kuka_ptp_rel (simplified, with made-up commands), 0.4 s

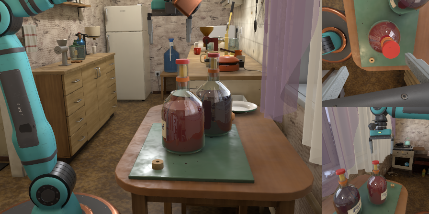R joints -22 -14 95 0 100 90, 459 162 390, 0 0 -100, 92 38 0, 110. Camera 762 -828 442, -31 91 -26, 95 32 -3

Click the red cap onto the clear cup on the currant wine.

PTP_REL {A1 0.07, A2 -0.89, A3 0.23, A4 0.01, A5 0.69, A6 -0.06}
